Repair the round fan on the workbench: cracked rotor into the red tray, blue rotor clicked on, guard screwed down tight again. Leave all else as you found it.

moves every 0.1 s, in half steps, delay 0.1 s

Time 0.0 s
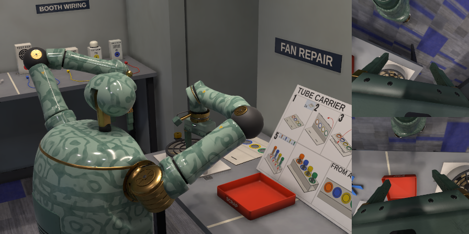C521 R518676620500600500436500577110e548621555 L443670677499600499436500577110e374598664

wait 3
Re500496500 Le501494510
R500502500e500492500 L500502500e503488513
Re500488500 Le503482513
Re500488500 Le505478512
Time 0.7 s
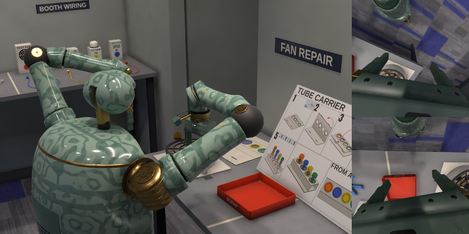C521 R518677620500600500436500577110e548620555 L443670677499600499436500577110e374596665

Re500484500 Le506474513
Re500482500 Le507472515
Re498482501 Le507470515
Re498480501 Le510468515
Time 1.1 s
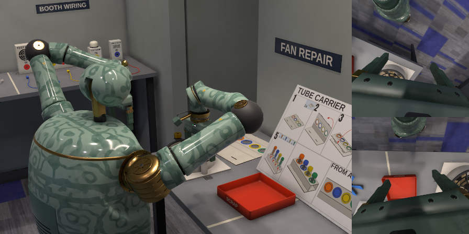C521 R518677620500600500436500577110e547616555 L443670677499600499436500577110e376590669

Re498480501 L500500500e512468516
Re498480501 Le512468516
Re498480501 Le513468515
Re498480501 Le513468515
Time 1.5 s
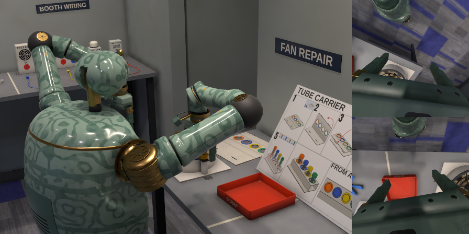C521 R518677620500600500436500577110e547613556 L443670677499600499436500577110e378584671

Re498480501 Le514470517
Re498480501 Le514470517
Re497480503 Le516470515
R499498498e497480503 L500498500e517470514
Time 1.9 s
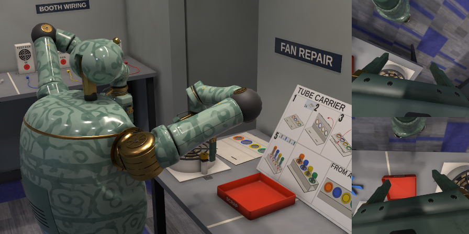C521 R518677620500600500436500577110e547609556 L443670677499600499436500577110e381578674

Re498484501 Le515474511
Re498486501 Le512480511
Re498488501 Le509484508
Re498490501 L500496500e508486506
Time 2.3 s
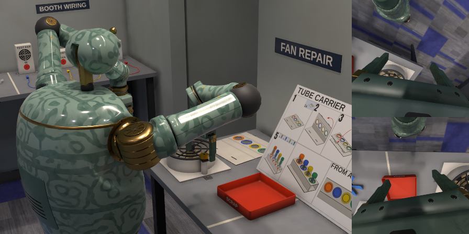C521 R518677620500600500436500577110e546605557 L443670677499600499436500577110e385572678

R500498500 Le504490505
R500496500
hold
hold
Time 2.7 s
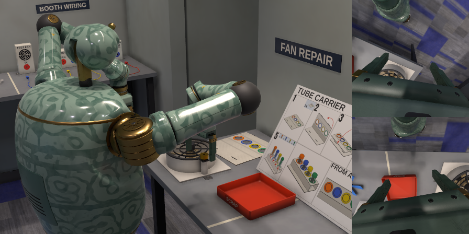C521 R518677620500600500436501577110e546604557 L443670677499600499436500577110e386571678

B501501500
B503504498
B507508496
B512513494
B516518492
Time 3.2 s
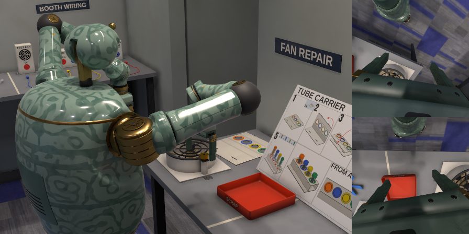C521 R518676621500600500437500577110e546604558 L444669678500600500436500577110e386571680

B519522490
B522525488
B524527487
B526530486
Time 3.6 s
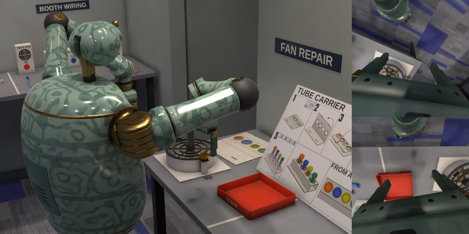C521 R520676631500600500439500579110e546604566 L447669690500600499438500579110e390571693

B528532485
B530534485
B531534485
B531534484
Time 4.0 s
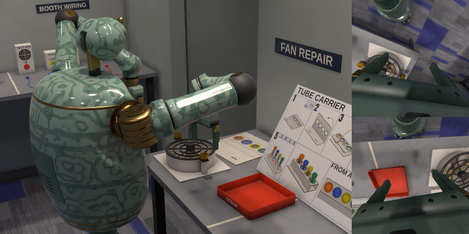C521 R524676646500600500443500582110e547604583 L454670709499600499442500582110e397571717

B530533484
B528532485
B527531486
B525528487
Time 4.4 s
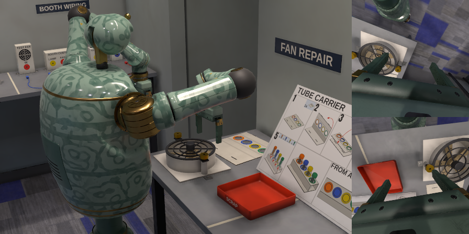C521 R528676661500600500446500584110e548604595 L461670726499600499446500584110e405571737

B522525488
B519522490
B516518492
B512514494
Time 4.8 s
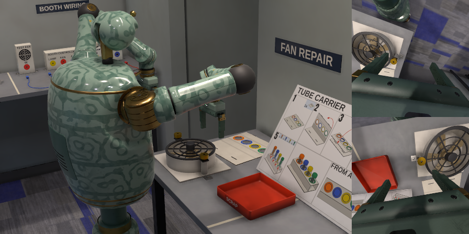C521 R532677671500600500449500586110e549604604 L467670738499600499449500586110e410571750

B508509496
hold
hold
hold
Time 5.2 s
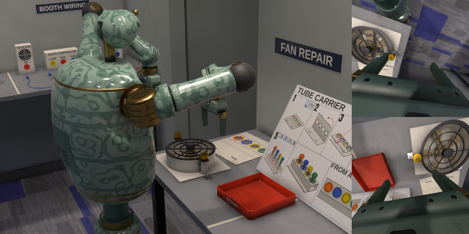C521 R533677674500600500450501587110e550604607 L469670742499600499450500586110e412571753

hold
hold
hold
L499498502
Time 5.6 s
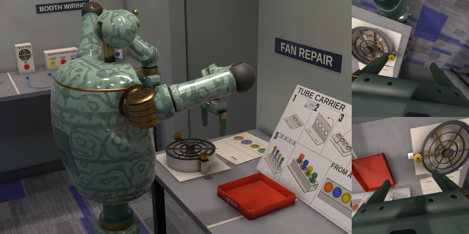C521 R533676674500600500450500587110e550604606 L468670742499600499449500586110e412571753

L495496506500504500500
L488494518501510498500
L482492532501518498500
L473490542501524498500e443532515
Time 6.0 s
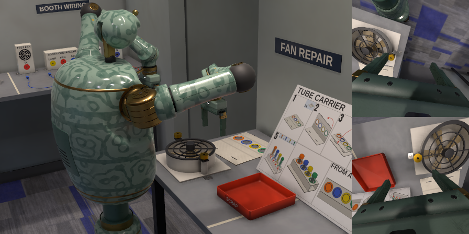C521 R533676674500600500450500587110e550604606 L467669744500600500452500588110e409572754

L466492547501532498500e431544518
L459498549500540500500e425558518
L456506547497548500500e425574518
L457516540496556499500e427590520
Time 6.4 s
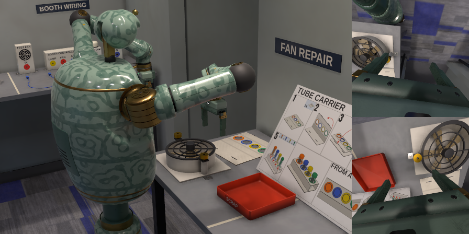C521 R533676674500600500450500587110e550604606 L460668754501600499477501597110e391585758

L462526533494566498500e438604519
L469536521493576499500e453618519
L484546510491586498500e475628518
L501550498491594495500e496634517
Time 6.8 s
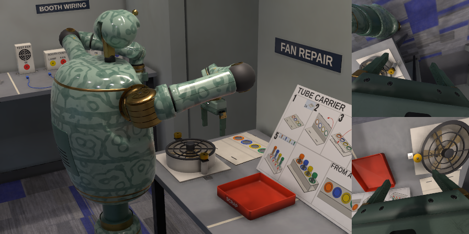C521 R533676674500600500450500587110e550604606 L453674760502600492527507596110e381609762

L519552490492602494500e517634514
L538550482496606492500e542632512
L553544476498608490500e563620508
L567534472500610490500e580606504
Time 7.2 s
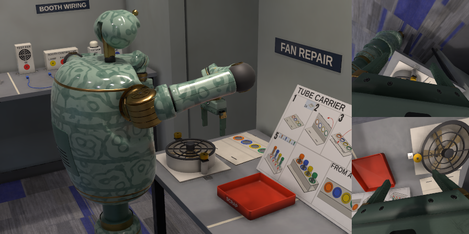C521 R533676674500600500450500587110e550604606 L458684758500599487585508553110e388635764

L574522470505608491500e588586500
L578512468509600489500e591566497
L577504470510590490500
L570498475512580492500
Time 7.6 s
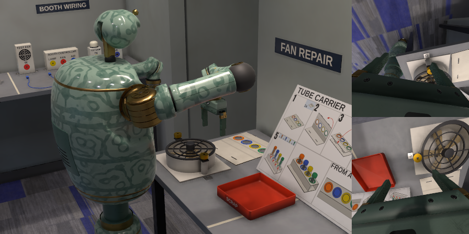C521 R533676674500600500450500587110e550604606 L472688753498599490599501488110e402648764

L560492477511568493500
L548492483509552495500
L534492487508534496500
L516494493504518498500
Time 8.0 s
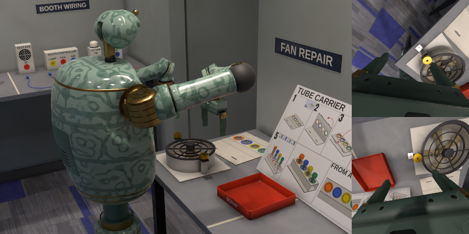C521 R533676674500600500450500587110e550604606 L485688748499600498581500442110e417654763

hold
L500498500
hold
hold
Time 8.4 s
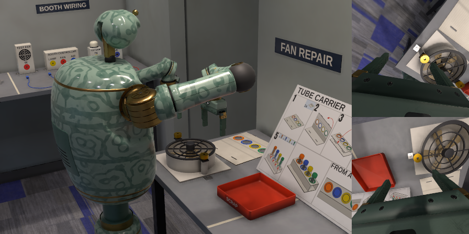C521 R533676674500600500450500587110e550604606 L487687748500600500576500435110e420654762

R498502499500514500460 L500502497500508500460
R497506500500532500460 L502504494500518500460e500500500
R493512502500564500469 L506510489500536500466
R492518504500592500500 L509512486500550500500
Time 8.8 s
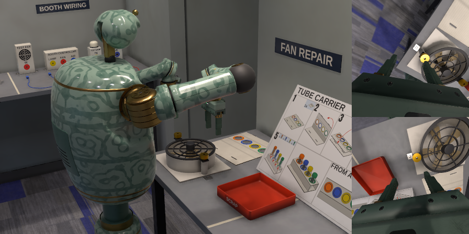C521 R532677674500600500464500593070e550604607 L488688747500600500570500429061e420654762

R491522505500610500500 L510516482500558500500e509510495
R491522505500614500500 L510516482500562500500e509510495
R489522504500616500500 L510516482500564500500e509512492
R489522504500616500500 L510516482498562499500e510514490
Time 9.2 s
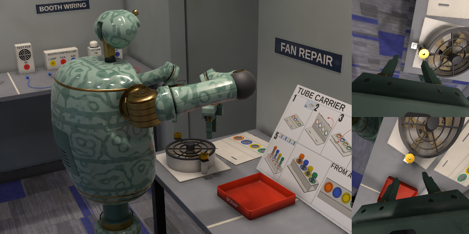C521 R530682675500600499549501587061e550612608 L490691743500600500529500404061e423657760

R491522505500616500500 L510516482500562500500
R491522505500616500500 L511516480500562500500e512516489
R492522504501616498500 L512516482500562500500e512514489
R490524502501616498500 L511516483500562500500e511518486
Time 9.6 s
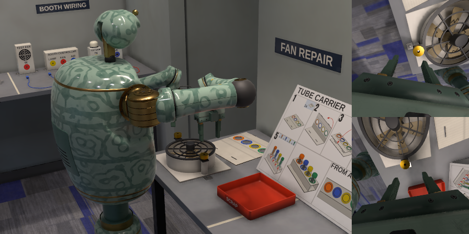C521 R529687676500600500595500532061e551617609 L492694740500600500490500401061e425660759

R489524504500616500500 L510516482500564500500e512516489
R491522505500616500500 L510516482500564500500e509512492
R491522505500614500500 L510516482500562500500
R489522504500614500500e493552502 L510514485500556500500
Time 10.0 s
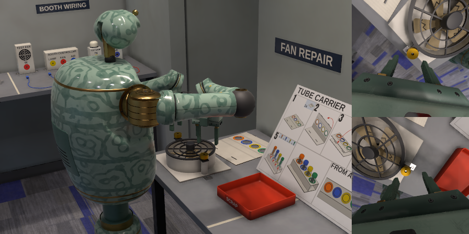C521 R527692677500600500587500451061e550626610 L494698736500600500447500415061e428663756

R489522504500616500500 L507510488500542500500
R491522505500616500500 L504506493500526500500
R491522505500616500500 L501504496498512499500
R489522504500612500500
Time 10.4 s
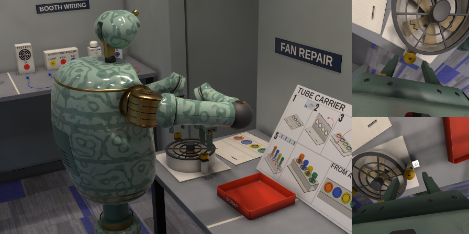C521 R525696678500600500523500403061e549637610 L496700734500600500426500433061e430666754

R490518502500596500500
R493514502499574502500
R497508500500542500500
R498504499500516500500 L500498500
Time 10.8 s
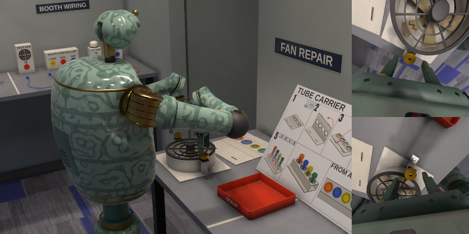C521 R523700679500600500460500408061e546645611 L496700734500600499426499433061e429667753

R500498500
hold
hold
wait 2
R500504500 L500504500
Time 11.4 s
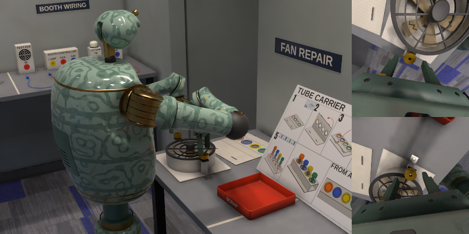C521 R523700679500600500459500409061e546645611 L496700734500600499426500433061e429666753

R498512499 L500512500
R498524499e499500502 L499524502
R498534499 L497532500
R500532500 L498532499
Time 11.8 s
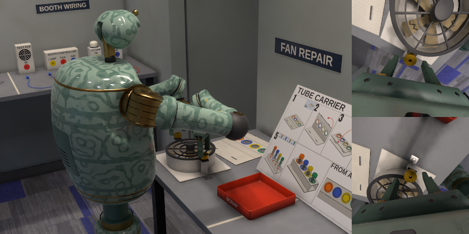C521 R523704679500600500459500409061e546646611 L496704734500600499426499433061e429668752

R498526499 L498524499
R500514500 L500512500
hold
hold
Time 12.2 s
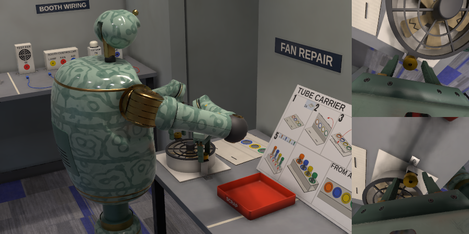C521 R523708679500600500459500409061e545648610 L496708734500600499426499433061e428672749

L498498499502502501460
L498498499502502501460
L500500500500500500460
hold
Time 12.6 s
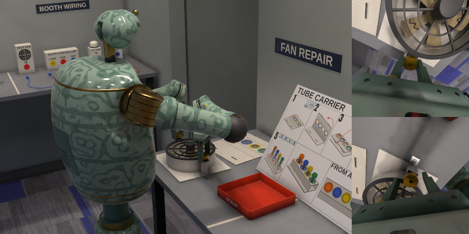C521 R524708679500600500459500409061e545648610 L496708735500600500426500433033e428672749

hold
hold
R498498499500500500460
R498498499500500500460
R500500500500500500460
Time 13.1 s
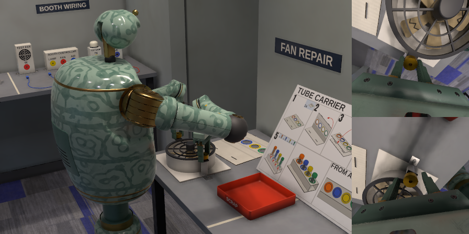C521 R523708679500600500459500409034e545648610 L496708735500600500426500433033e428672749

R500500500500500500466
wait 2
R500500500500480500500 L500500497500480500500
R500500500500444500500 L500500497500444500500e497496503
R500500500501412498500 L500500497498412499500
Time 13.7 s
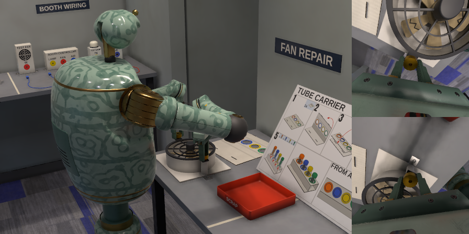C521 R523708679500600500463500407034e545648610 L496708735500600500429500430033e428671749

R500500500501392498500 L500500497500394497500
R502500501501386498500 L498498499501386498500e499486514
R502500501503384500500 L500498500501382498500
R502500501503384500500 L500498500501382498500
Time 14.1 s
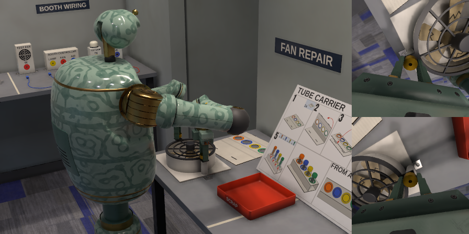C521 R523708679500600499533499406034e547641612 L496708734499600500491500400033e428669752

R500500503503384500500 L500498500501382498500e498486512
R500500503503384500500 L500498500501384498500
R500500503503384500500 L500498500501384498500
R500500503504384501500 L500498500501384498500e500486510
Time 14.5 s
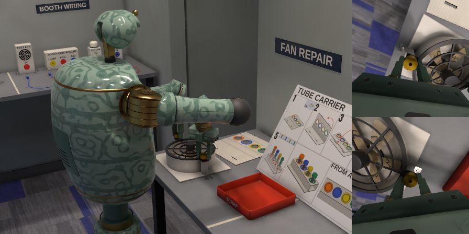C521 R523708678500600499595499470034e548632615 L496708734500600499576500434033e428665755

R499500502503384503500 L500498500501384498500
R499500502503382503500 L500498500501384498500
R499500502503382503500 L500498500503384500500e499488507
R499500502503384503500 L500498500503384500500
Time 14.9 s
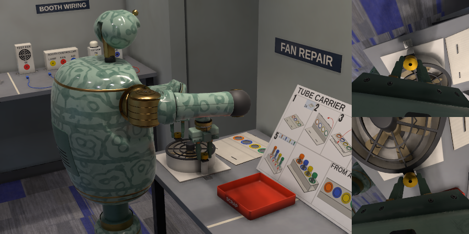C521 R524708679501600499591500542034e548628617 L496708734500600499600500502033e428662756

R499500502503384503500 L500498500503384500500
R499500502502384504500 L500498500503384500500
R499500502500384503500 L500498500503384500500e502490507
R497500500500384503500 L500498500502384501500
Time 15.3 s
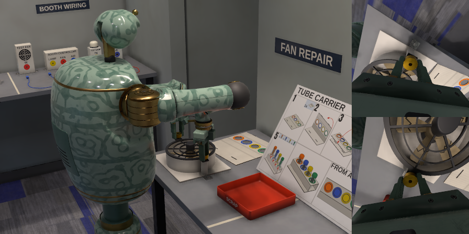C521 R524708679501600500520500598034e547621619 L496708734500600499558501582033e428659758

R497500500500384503500 L500498500502384501500
R497500500500384503500 L498498499502384501500
R497500500500384503500 L498498499502384501500e502490504
R497500500499388502500 L498498499500388500500
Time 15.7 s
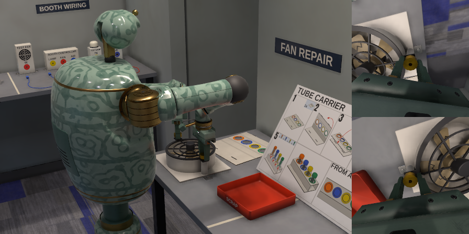C521 R524708679501600500441500581034e546616621 L496708734500600499478501598033e428657760

R498500499499396502500 L498498499500396500500
R498500499499424502500 L498498499500424500500
R498500499499462502500 L498498499500462500500
hold
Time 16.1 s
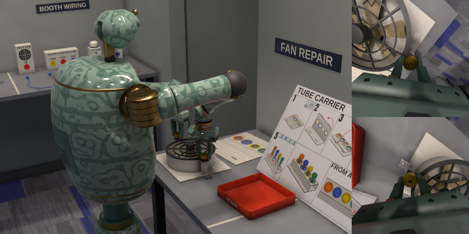C521 R523708679501600500406500533034e545614622 L496708734500600500427500568033e428655760

hold
R498500499499504502513 L498500499500504500514
R498502499499514502500 L498500499500514500500
R498502499499540502500 L500500500500540500500
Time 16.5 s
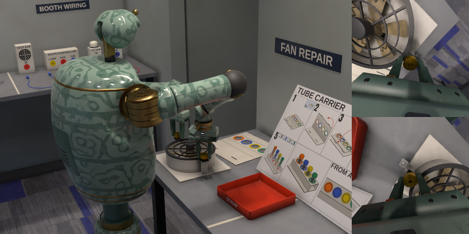C521 R523708679500600500404500529040e545614622 L496708734500600500424500565047e428655761

R500500500499568502500 L500498500502570501500
R500498500500594500500e506520489 L500500500502594501500e501514493
R500498500500608500500 L500500500500608500500
R498500499500614500500 L498500499500614500500
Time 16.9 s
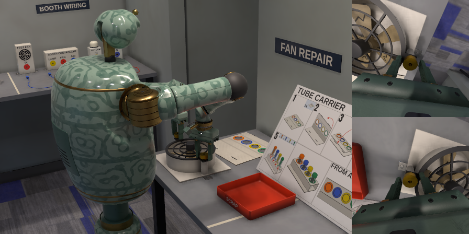C521 R523708679500600500433500574047e546618621 L496708734500600500469500595047e428657759

R498500499500616500500 L500498500500616500500
R498500499500616500500 L500500500502616501500e499516492
R500500500499616502500 L498500499502616501500
R500500500499616502500 L500498497500616500500
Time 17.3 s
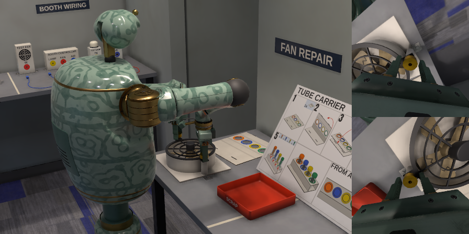C521 R523708679500600500499500600047e547621619 L496708735500600500540500592047e428659759

R500498500500616500500 L500498500500616500500
R498498499500616500500 L500500500500616500500e498516490
R498500499500616500500 L498500499502616501500
R498500499500616500500 L498500499502616501500
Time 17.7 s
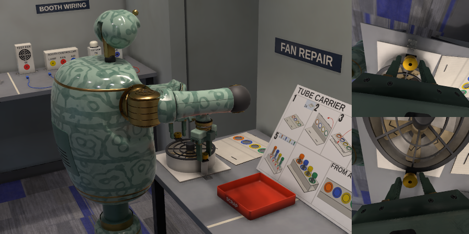C521 R523708679500600500574500568047e548626617 L496708734500600500595500532047e428661757

R500500500500616500500 L500498500500616500500e498516490
R500500500500616500500 L500500500500616500500
R500500500498616499500 L498500499500616500500
R498498499497616500500 L498498499500616500500e499516489
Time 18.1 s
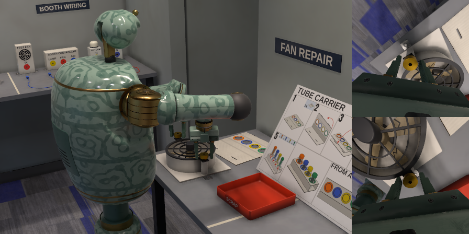C521 R524708679500600500598500480047e548633614 L496708734500600500582500443047e428665755

R498500499499616502500 L498500499500616500500
R500500500500616500500e495540488 L500500500500616500500
R500500500500616500500 L500500500500616500500
R500500500500616500500 L500500500500616500500e501518486
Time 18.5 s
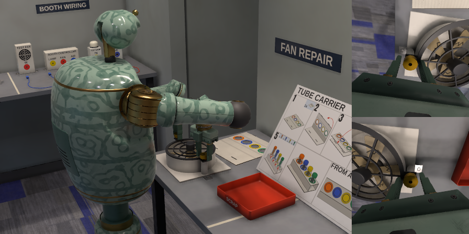C521 R523708679500600500551500414047e547640612 L496708734500600499513499401047e427668752

R498500499498612499500 L498500499500614500500
R498498499498602499500 L498500499500604500500
R499498502500586500460 L500498500500586500460e501514486
R500500500500556500460 L498500499500556500460
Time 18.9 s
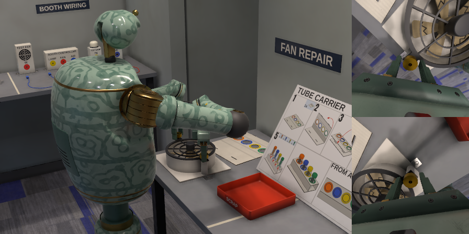C521 R523708679500600500485500401047e546645611 L496708734500600499446499416047e428671750

R500500500500520500460 L498500499500522500467
R498500499500470500500 L498498499500472500500
R498498499500428500500 L498498499500428500500
R498498499500402500500 L498498499500400500500
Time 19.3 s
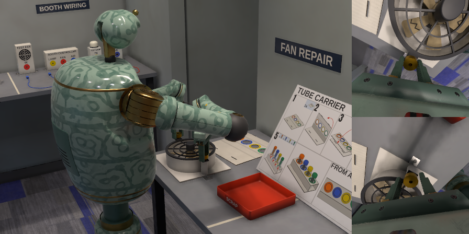C521 R523708679500600500476500403044e546645611 L496708734500600499438499422033e428671750

R499498502503390500466 L498498499500388500500e500486513
R499498502503384500500 L498498499500382500500
R499498502503384500500 L498498499501382498500
R500498503503384500500 L498498499501384498500e501484511
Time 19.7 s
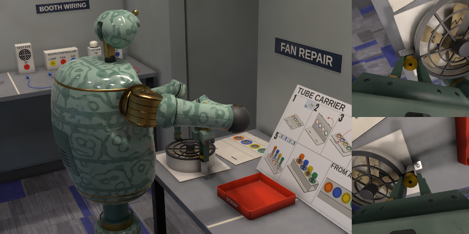C521 R523708679500600499552499414034e547638613 L496708734500600499513499401033e427667753

R500498503503384500500 L498498499500384500500
R500498503503384500500 L498498499500384500500
R500498503502384501500 L498498499500384500500e501486511
R500498503502384501500 L498498499500384500500
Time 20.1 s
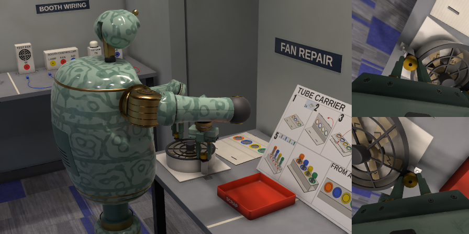C521 R523708679501600499598499480034e548631615 L496708734500600499582500442033e427664755

R500498503503382503500 L498498499500382500500
R500498503503382503500 L498498499500382500500e501486508
R500498503503384503500 L498498499500384500500
R500498503503386503500 L498498499500384500500
